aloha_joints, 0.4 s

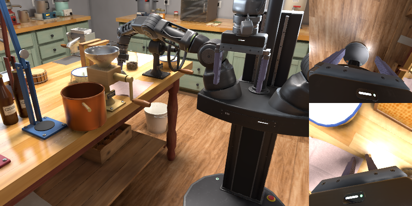R joints 86 49 -46 52 55 72 -78, -61 -815 878, 16 -11 -98, -73 -68 -5, 36. L joints -70 19 -34 97 -6 79 38, 390 -16 1146, 0 0 -100, 0 -100 0, 110. Torso joints 583. Camera 1106 127 1427, -77 -45 -45, -51 86 0
[-1.217, 0.326, -0.591, 1.695, -0.102, 1.383, 0.662, 1.00, 1.507, 0.860, -0.794, 0.908, 0.962, 1.257, -1.369, 0.33, 0.583]

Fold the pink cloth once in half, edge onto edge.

[-1.217, 0.326, -0.591, 1.695, -0.102, 1.383, 0.662, 1.00, 1.501, 0.854, -0.795, 0.926, 0.961, 1.248, -1.378, 0.33, 0.583]
